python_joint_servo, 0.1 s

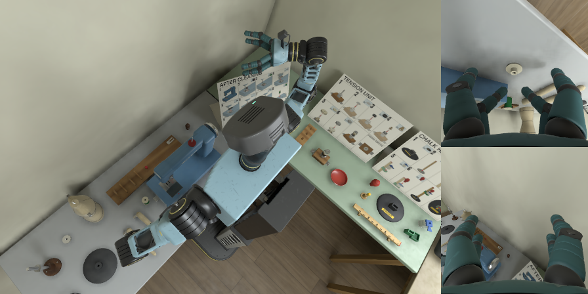R joints 12 61 66 142 -65 89 -79, 304 -266 619, 78 56 -28, 61 -79 10, 112, tips 19 -66 131, 19 66 131, -19 66 131, -19 -66 131. L joints 28 48 -123 134 -15 -102 51, 135 199 42, 40 24 -88, -50 87 0, 112, tips 19 66 131, 19 -66 131, -19 -20 131, -19 20 131. Torso joints 811. Base. Camera 0 307 1290, 18 -35 -92, -73 -68 12
right.servo_j([0.215, 1.060, 1.147, 2.473, -1.141, 1.548, -1.373])
right.gripper.move(0.112)
right.move_thumb(0.019, -0.066, 0.131)
right.move_index(0.019, 0.066, 0.131)
right.move_middle(-0.019, 0.066, 0.131)
right.move_ring(-0.019, -0.066, 0.131)
left.servo_j([0.490, 0.836, -2.151, 2.344, -0.267, -1.788, 0.885])
left.gripper.move(0.112)
left.move_thumb(0.019, 0.066, 0.131)
left.move_index(0.019, -0.066, 0.131)
left.move_middle(-0.019, -0.020, 0.131)
left.move_ring(-0.019, 0.020, 0.131)
torso.move(0.811)
base.move(0.000, 0.000, 0.000)

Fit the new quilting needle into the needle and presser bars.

left.servo_j([0.505, 0.883, -2.125, 2.369, -0.213, -1.727, 0.897])
left.move_ring(-0.019, 0.020, 0.132)
